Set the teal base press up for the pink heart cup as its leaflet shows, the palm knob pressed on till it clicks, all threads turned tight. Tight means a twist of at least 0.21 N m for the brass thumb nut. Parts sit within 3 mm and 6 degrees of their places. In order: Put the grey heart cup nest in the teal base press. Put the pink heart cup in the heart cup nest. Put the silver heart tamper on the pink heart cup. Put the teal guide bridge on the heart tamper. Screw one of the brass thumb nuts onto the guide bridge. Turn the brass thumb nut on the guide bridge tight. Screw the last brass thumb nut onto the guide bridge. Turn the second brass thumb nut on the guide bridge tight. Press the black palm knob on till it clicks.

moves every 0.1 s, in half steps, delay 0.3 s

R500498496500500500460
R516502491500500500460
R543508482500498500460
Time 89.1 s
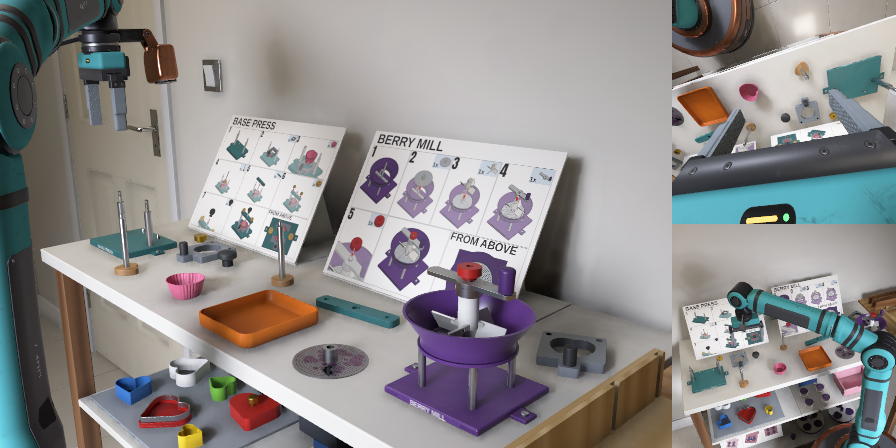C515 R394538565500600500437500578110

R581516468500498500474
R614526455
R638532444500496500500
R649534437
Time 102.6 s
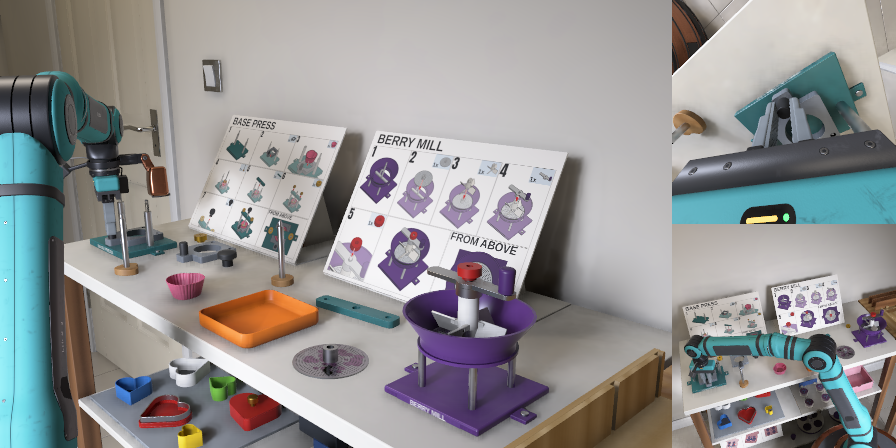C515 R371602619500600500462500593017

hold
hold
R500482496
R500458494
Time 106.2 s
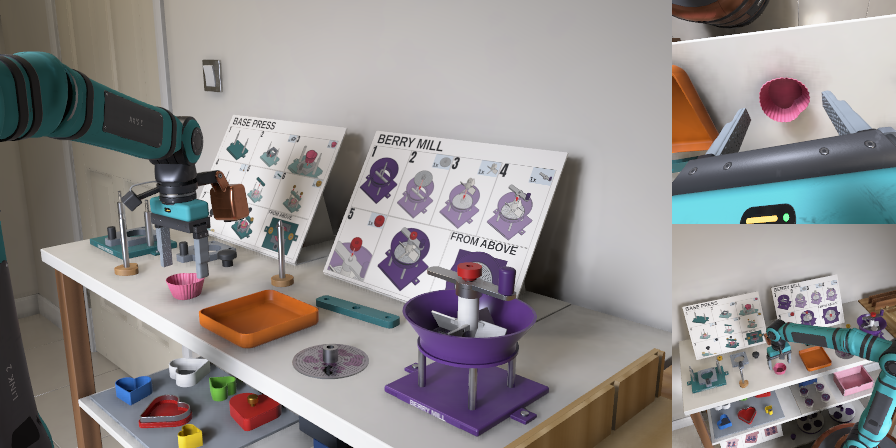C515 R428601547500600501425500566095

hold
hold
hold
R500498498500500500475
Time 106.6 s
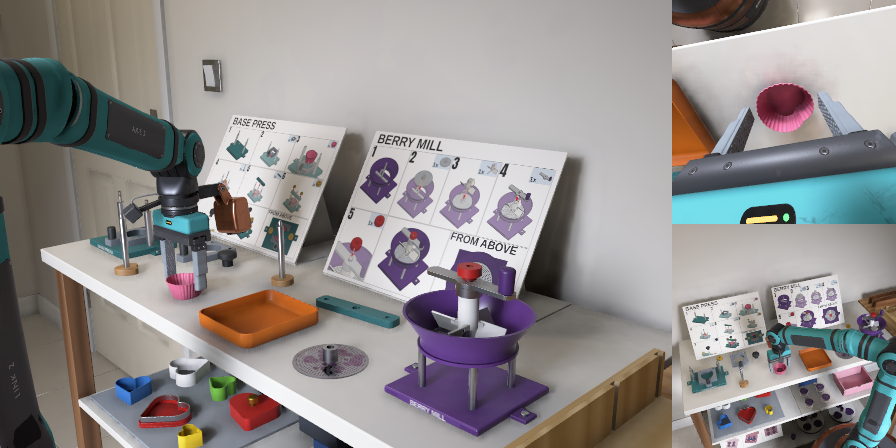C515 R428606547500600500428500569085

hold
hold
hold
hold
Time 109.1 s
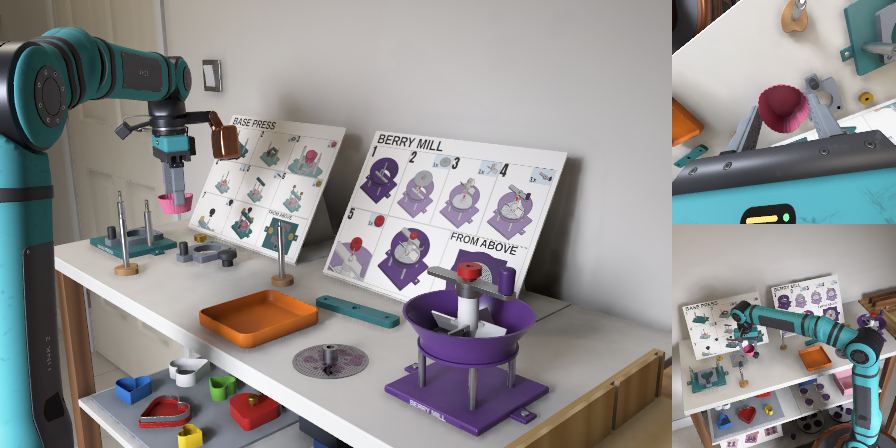C515 R416576586501600500457501590059

R399472623502540500500
R399488613500538500500
R402512599500536500500
R419548576500528502500
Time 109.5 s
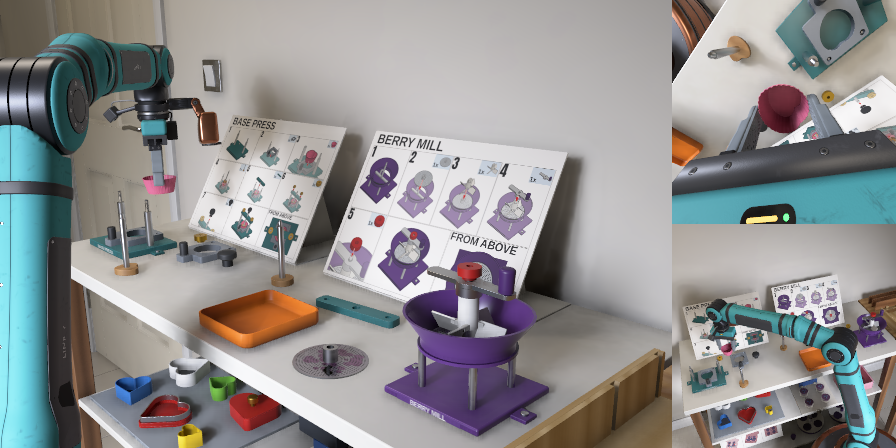C515 R402571608500600500479500598059

R440582553502520502500
R465608528502512502500
R482620511
R494606502
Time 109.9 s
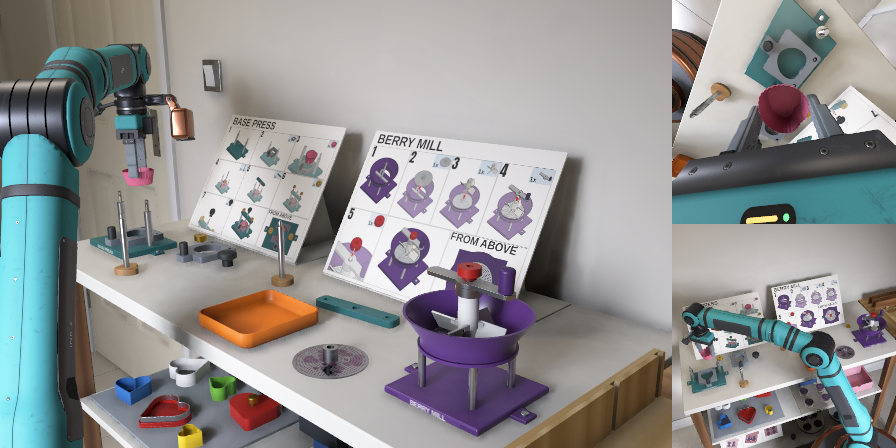C515 R386572625501600499500501600059

R498584498
R500550498
hold
hold
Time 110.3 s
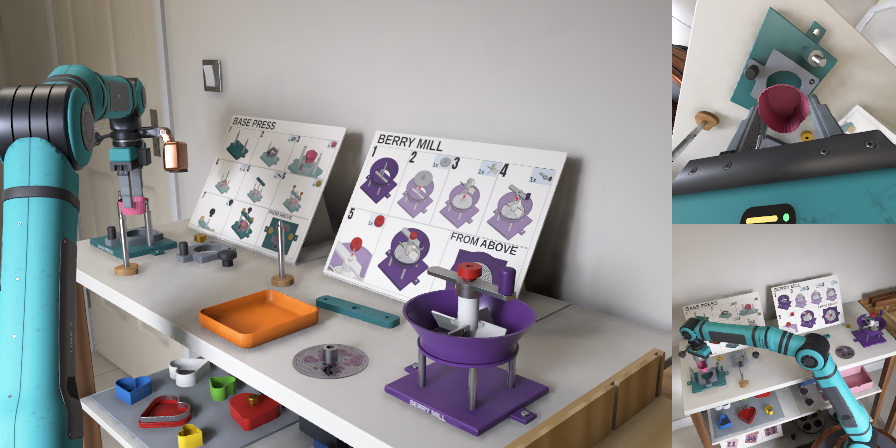C515 R382590629500600500505500600059

hold
hold
R498512496
R500526496
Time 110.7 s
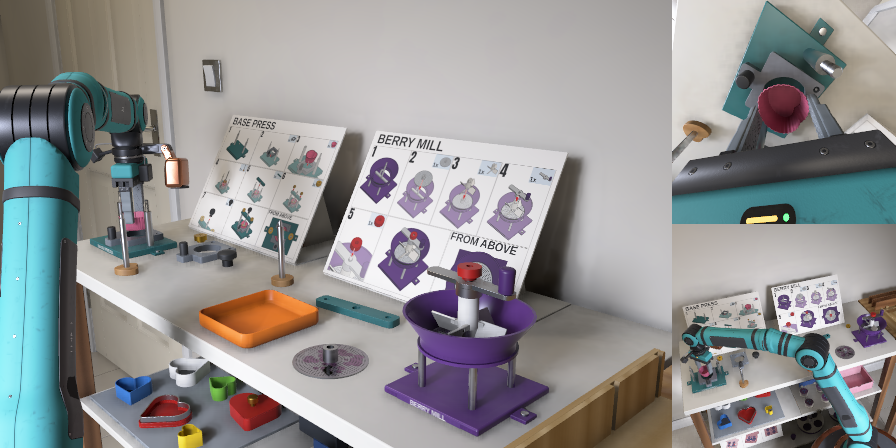C515 R382597629500600500505500600059

R500534496
R500530498
R500520498
hold
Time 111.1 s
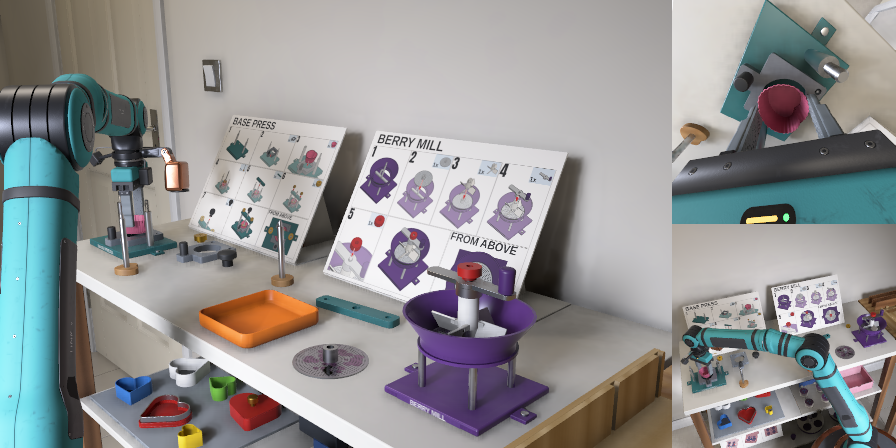C515 R382600629500600500505500600059

hold
hold
R500498496500500500521
hold
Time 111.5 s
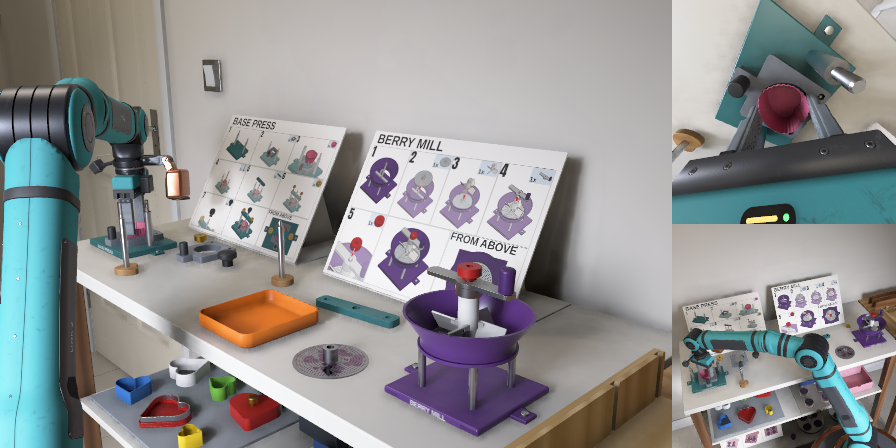C515 R382603629500600500505500600059

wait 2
R500492498
R500472498
R500446496500498500464
R501412486
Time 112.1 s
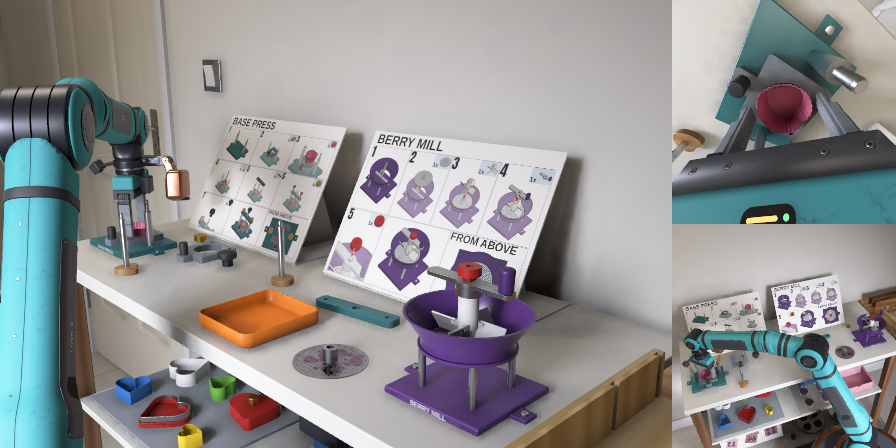C515 R382603629500600500505500600080

R505390472500496500500
R509388442500494500500
R514402413500492500500
R519428385500488500500
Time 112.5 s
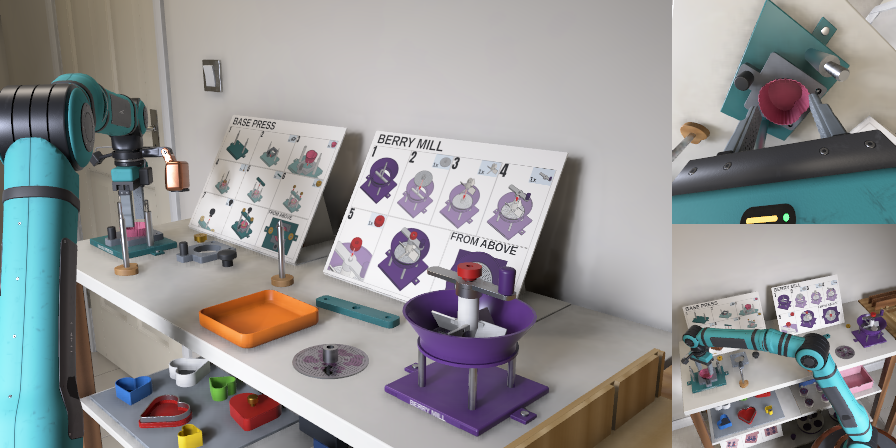C515 R382597629500600500504500600052

R524450367500486500500
R525466355500486498500
R525476353500486498500
R524482361500486498500
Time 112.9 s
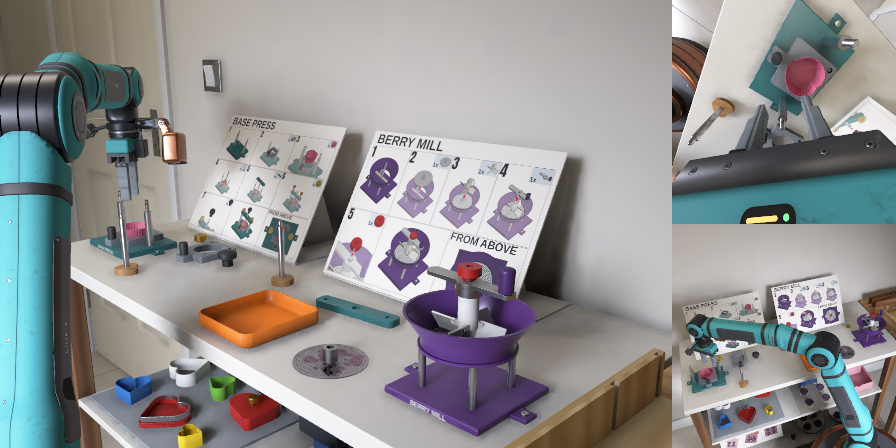C515 R384581617500600500500500600044

R522488377500488500500
R518500405500490500500
R511508433
R504508462498496500500
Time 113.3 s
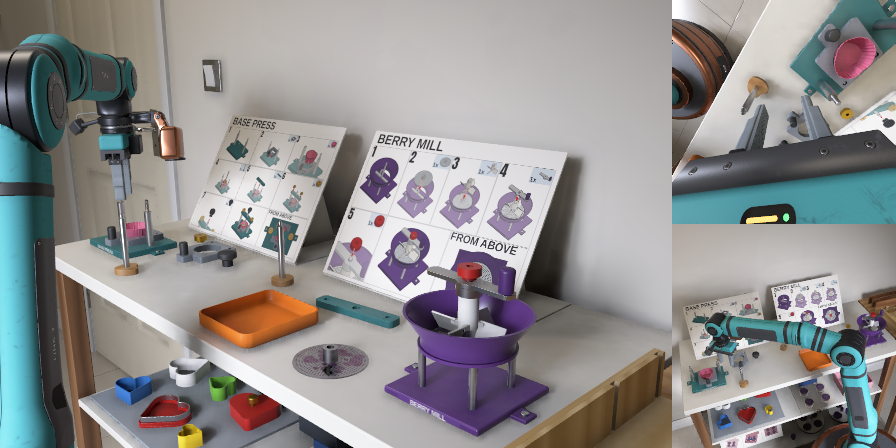C515 R388576594500600501492500600044

R501504482
hold
hold
hold
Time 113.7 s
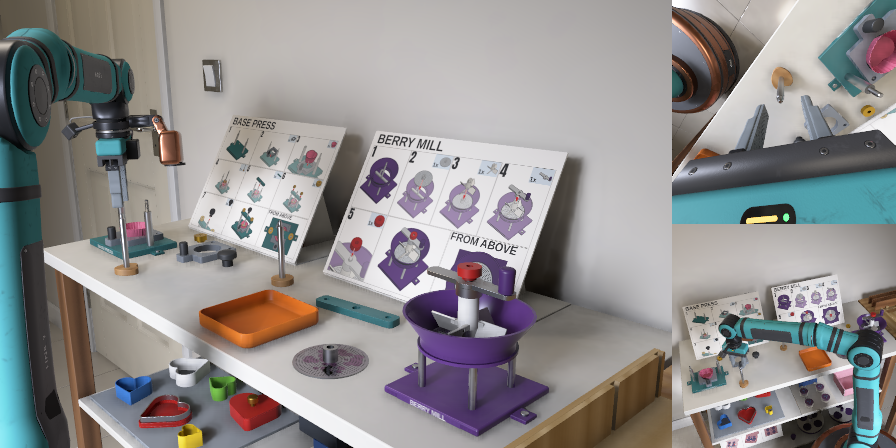C515 R390577581500600501487499599044

R500522496
R500548496502500500484
R500566496
R500564496
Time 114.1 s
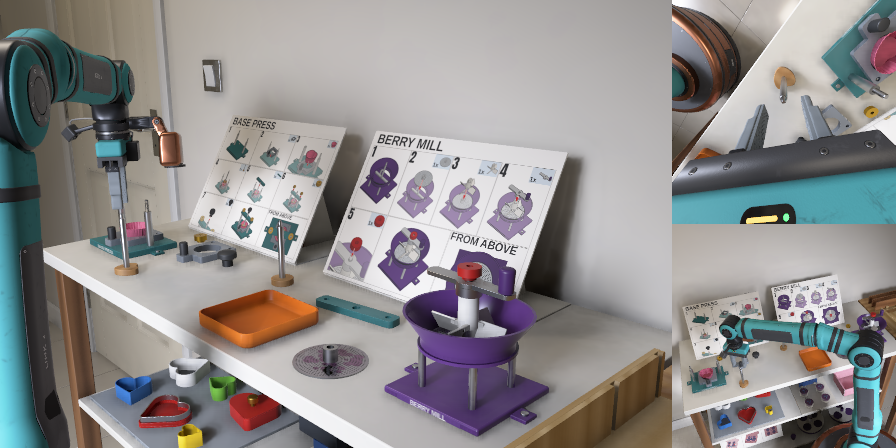C515 R391578581500600500487500599044

R500544498
hold
hold
hold
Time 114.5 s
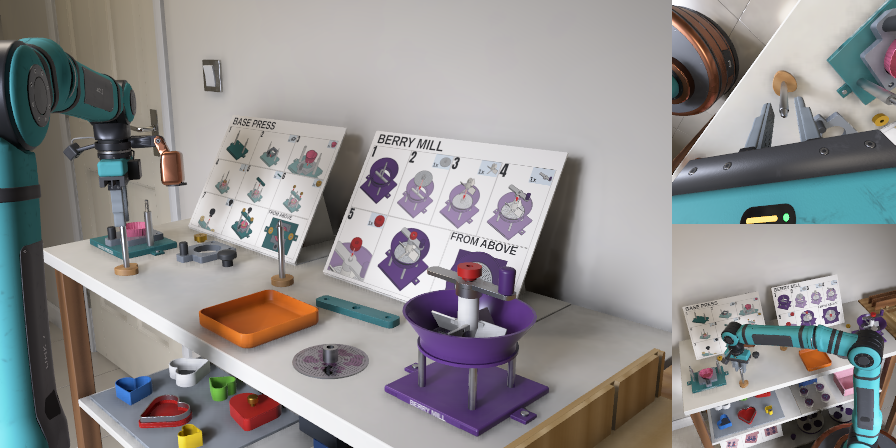C515 R391588581500600500487500599028

R500498496500500500472
hold
hold
hold
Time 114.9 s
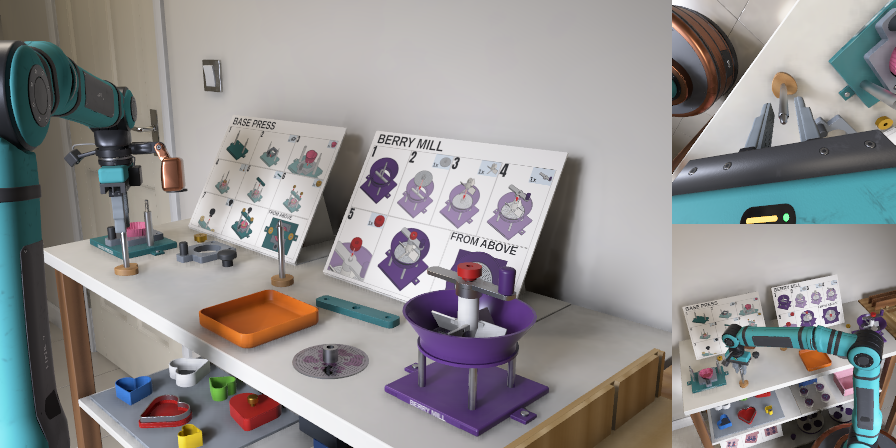C515 R391590581500600500487500599028

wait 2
R498468498
R492438502500498500500
R474408511500494500500
R451398524500490500500
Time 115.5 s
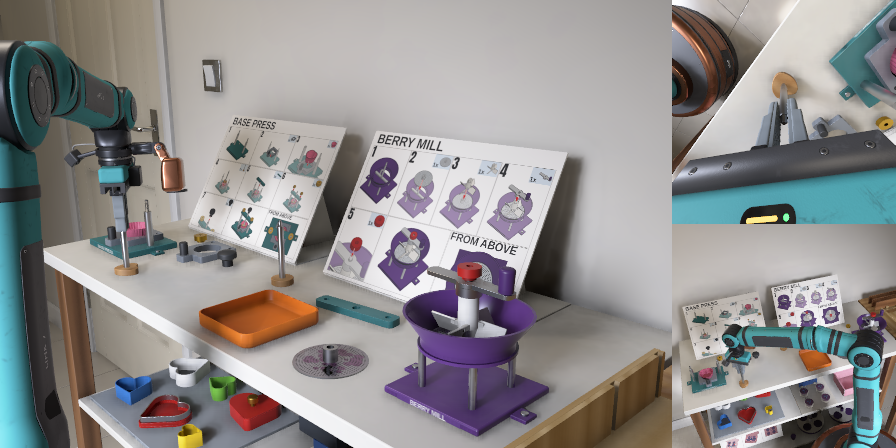C515 R391590581500600500487500599011

R420414550500482500500
R399438575500476500500
R401466605500472500500
R420486626500472502500
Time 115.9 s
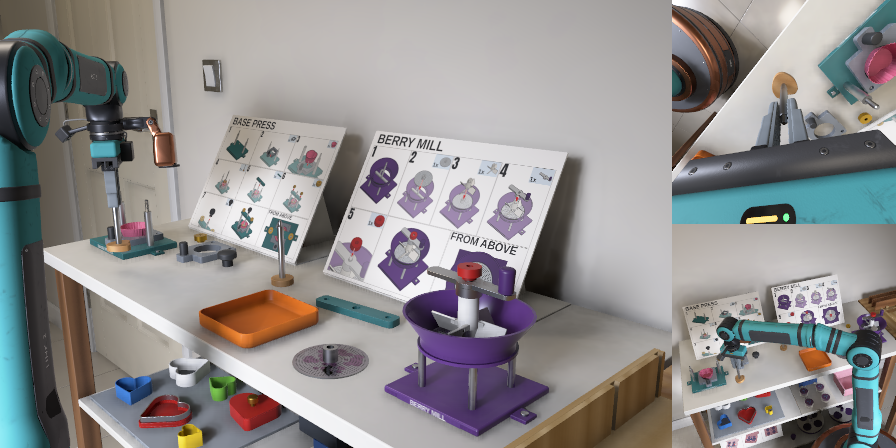C515 R386576583500600500484500599011

R463496644500470502500
R505500650500470502500
R545506642502470502500
R564512623502474500500
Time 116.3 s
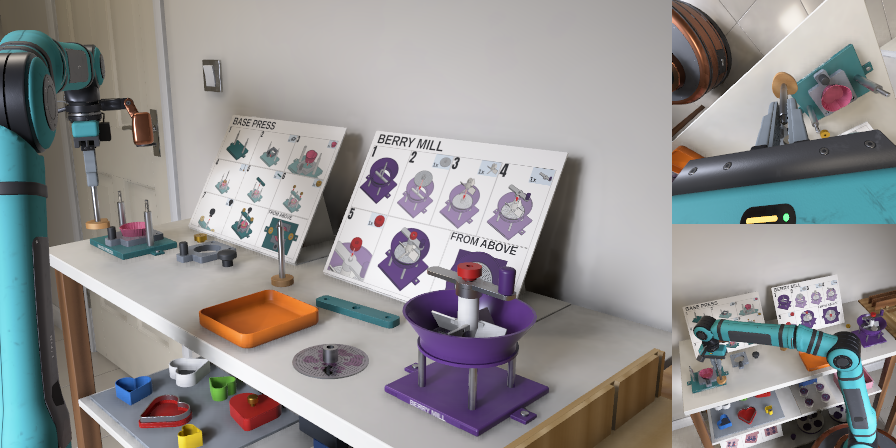C515 R371570601501600500469500595011

R562522589502480500500
R547528556502486500500
R527524527
hold
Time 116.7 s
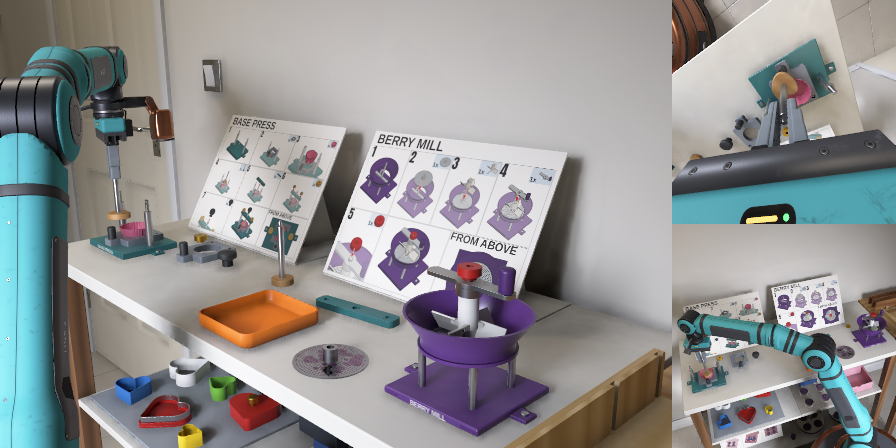C515 R377572623500600500454500589011

R504502502
hold
hold
hold
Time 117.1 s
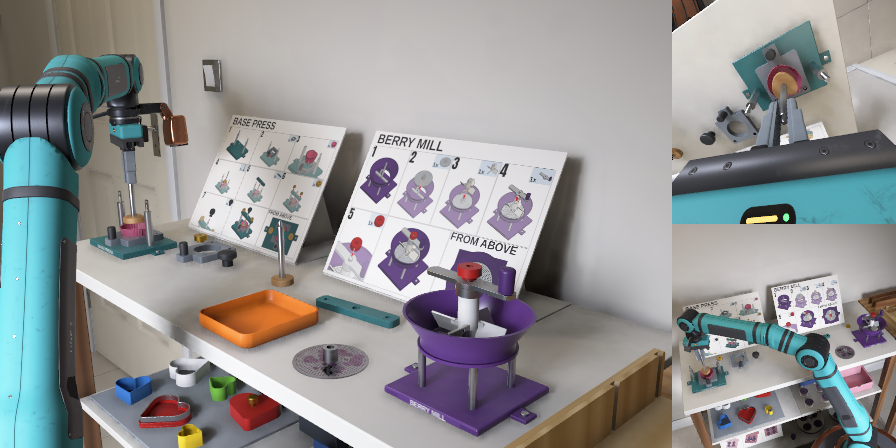C515 R382576629500600500450500586011

R500510498500498500500
R500524496
R500538496
R500540496
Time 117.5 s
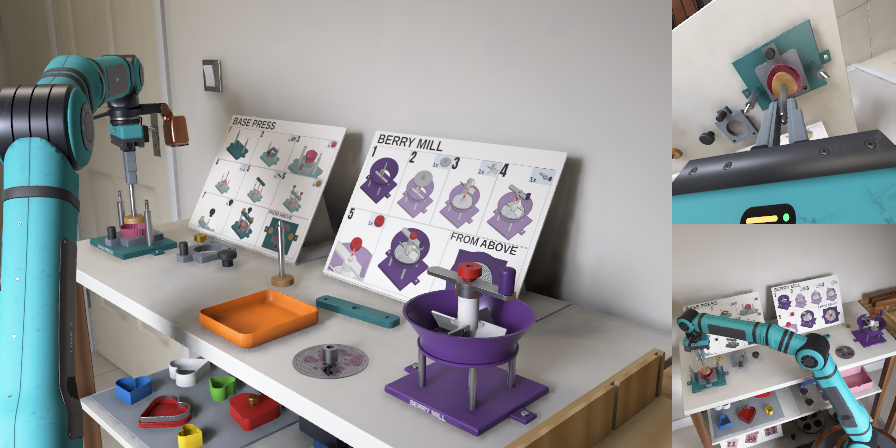C515 R382576629500600500450500586011

R500538498
R500532498
R500520498
hold
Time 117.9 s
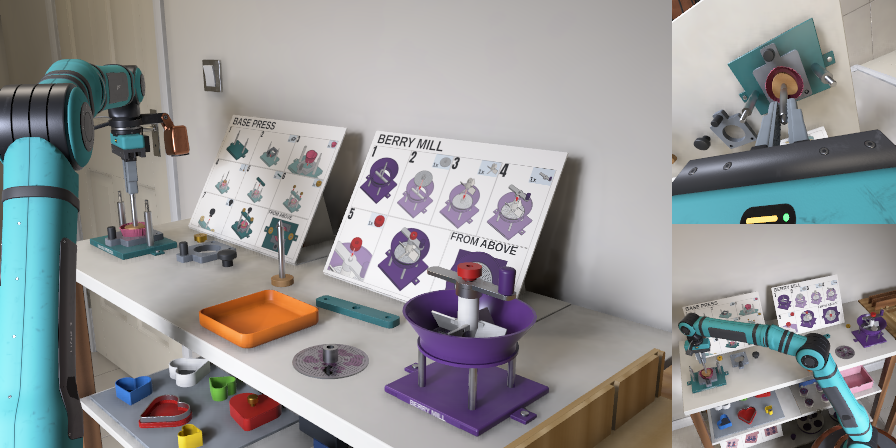C515 R382582629500600500449500586011

hold
hold
R500498496498498500513
hold
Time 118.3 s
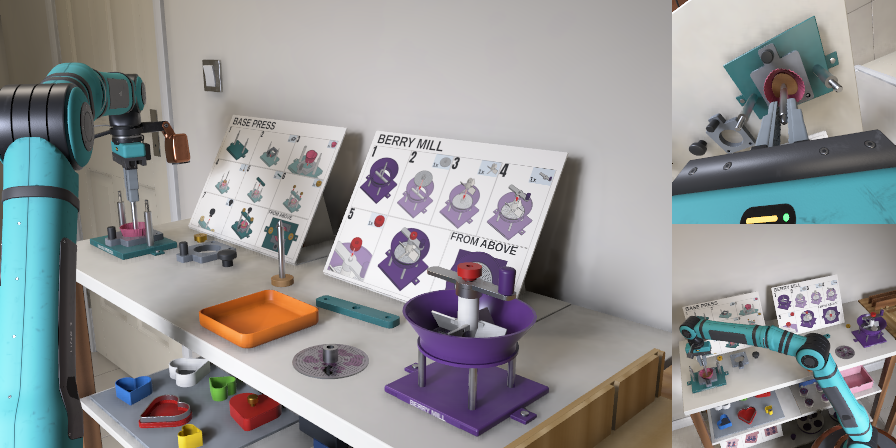C515 R382586629500600500449500586011

hold
hold
R500492498
R500470498
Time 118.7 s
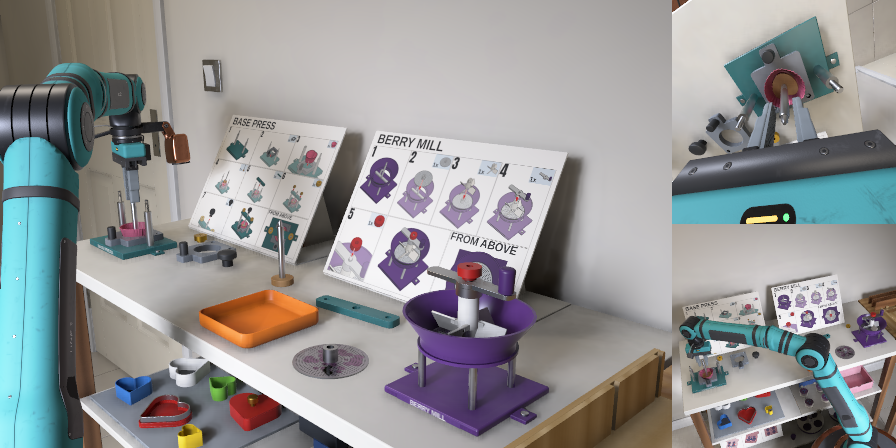C515 R382586629500600500448500585024

R500442496502500500534
R505414484502496500500
R513398467500490500500
R529410441500480500500
R544436412500470500500
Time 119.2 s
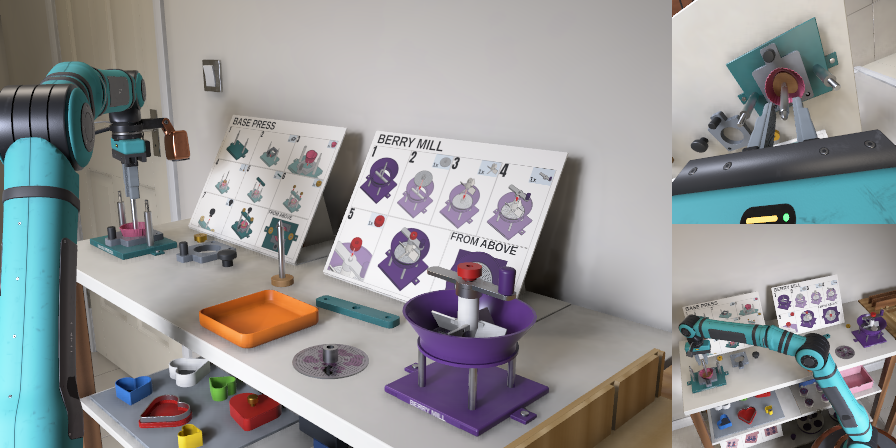C515 R382583629500600500448500585025

R559472387500460500500
R570500373500454498500
R578518366500450498500
R584528366500450500500
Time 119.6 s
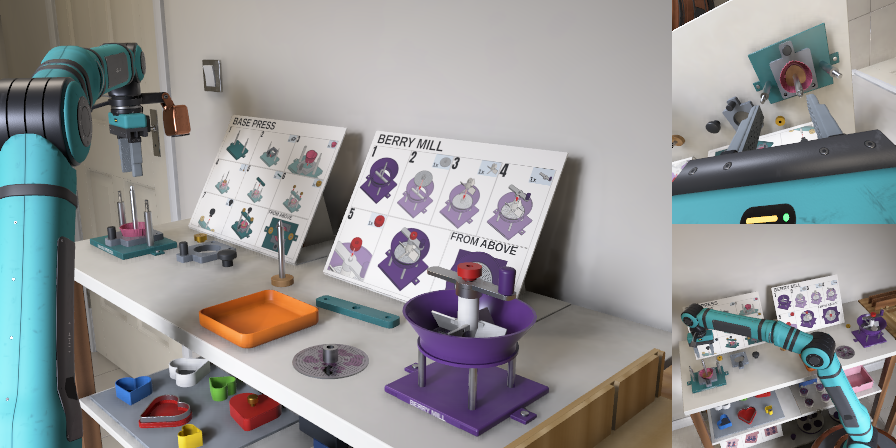C515 R386569621500600500440500580058

R588530368500450500500
R592530370500450500500
R594530374500448498500
R598530375500448498500
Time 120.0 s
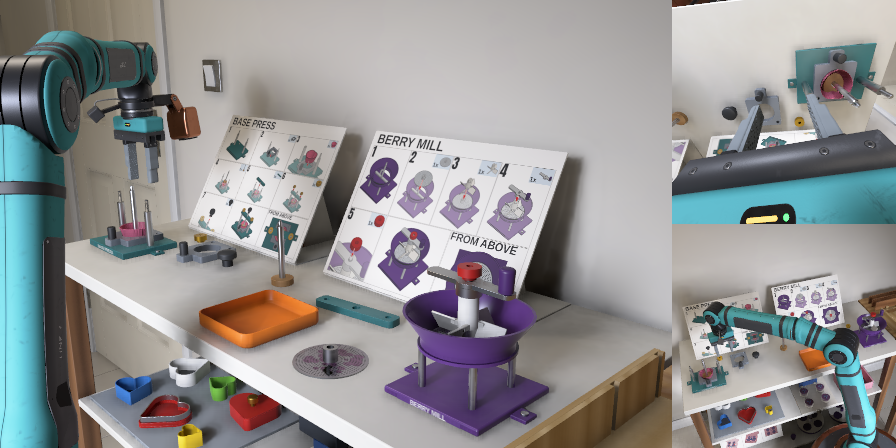C515 R398570601500600500421500561058

R603532379500448498500
R607532383500450500500
R611532387500450500500
R615530391500450498500
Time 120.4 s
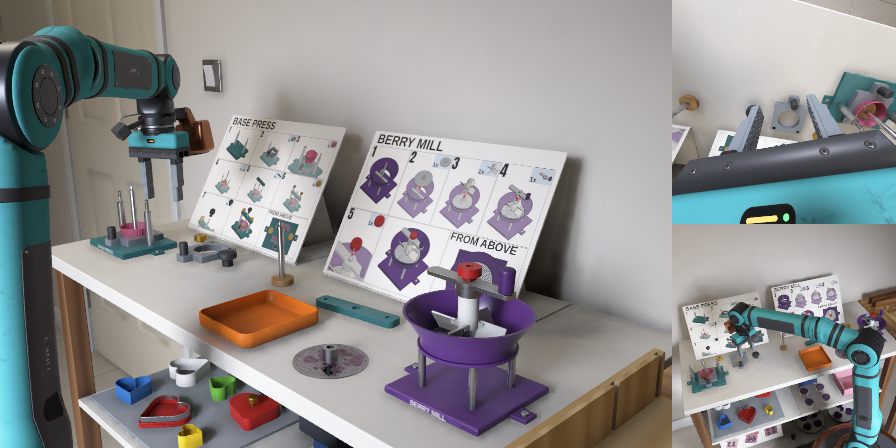C515 R414576580500600500407500536058

R619530394500450498500
R622530398500450498500
R626532404500450498500
R630530408500448498500
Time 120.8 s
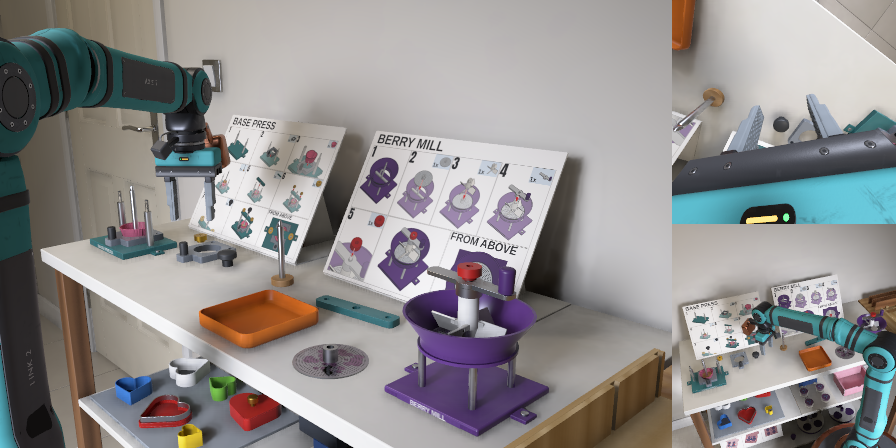C515 R432582562500600500400500507058

R632532412500448498500
R634530416498448498500
R637530422498450498500
R641532426498450498500
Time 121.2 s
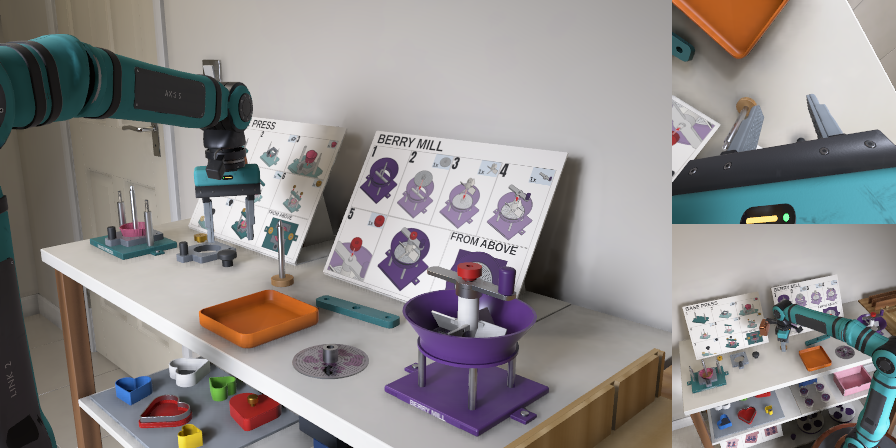C515 R452587546500600501402500479058

R643534429500450498500
R643534433500450498500
R635536442500452498500
R622540450498458498500
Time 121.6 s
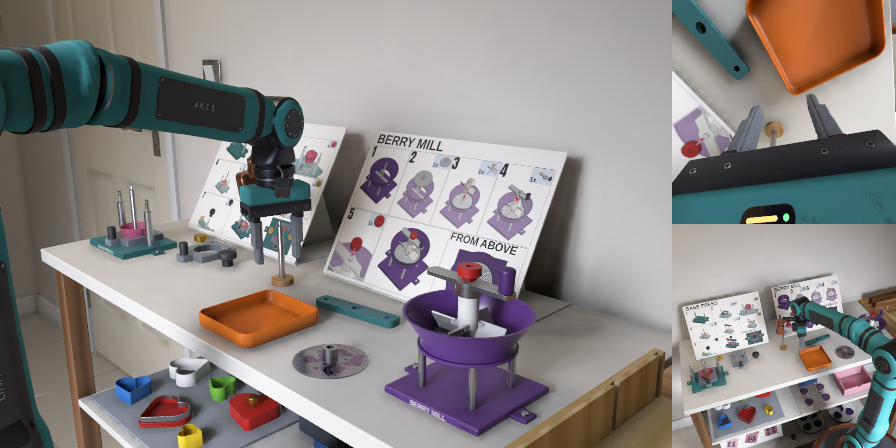C515 R474593533500600500413500451058

R593544466500468498500
R561542477500480498500
R532530489
R514516495
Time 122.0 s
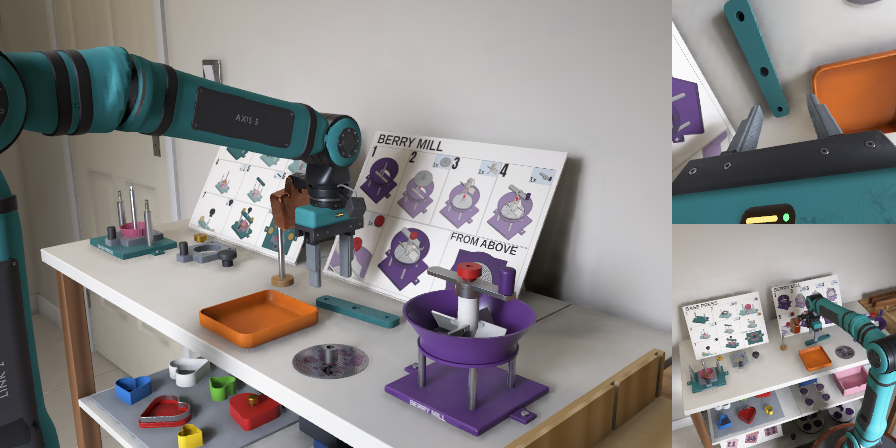C515 R496599523499600501429500429058

hold
hold
hold
hold
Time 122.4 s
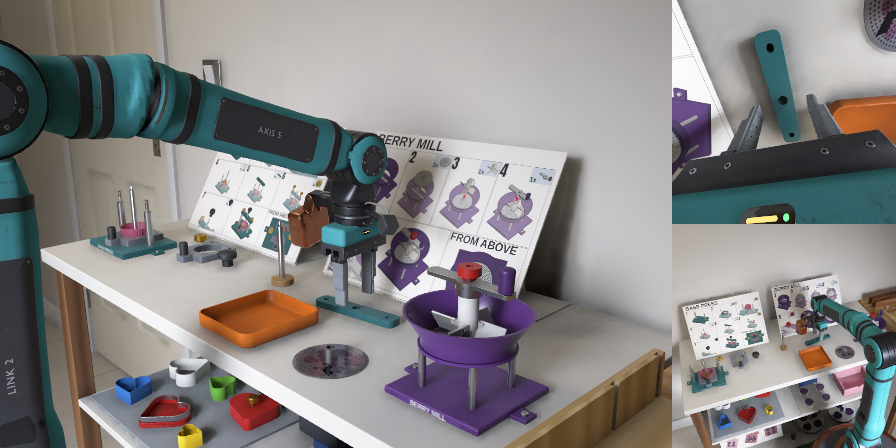C515 R504605520500600501436501423058

hold
hold
R498498500
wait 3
R500510500498500500500
R498524500498502500488
R498532500
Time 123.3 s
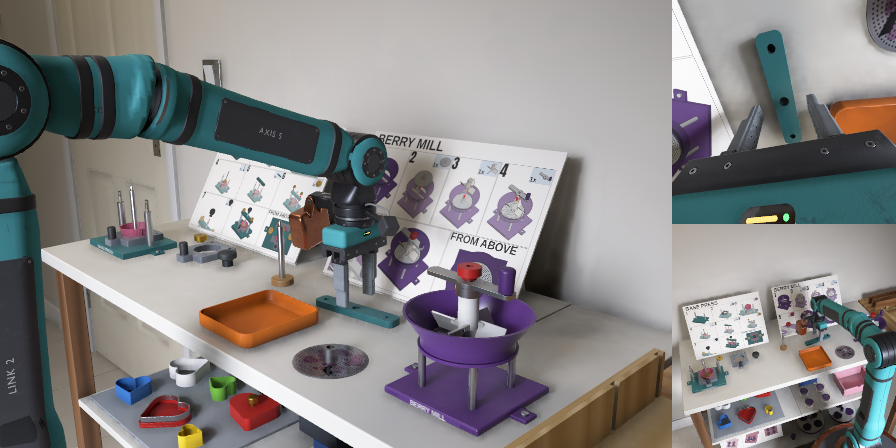C515 R504605521500600501436501423058

R498530498
R498518498
hold
hold
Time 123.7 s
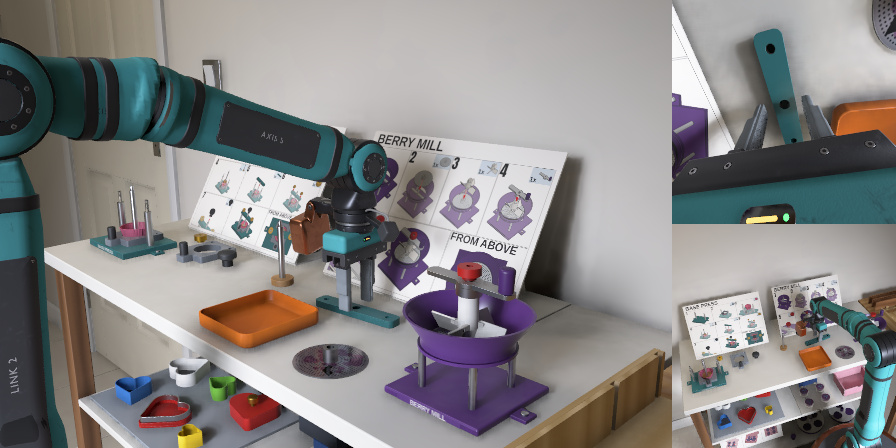C515 R504609521500600500435500424046

hold
R500498498500500500460
R500498498500500500460
R500498498500500500460
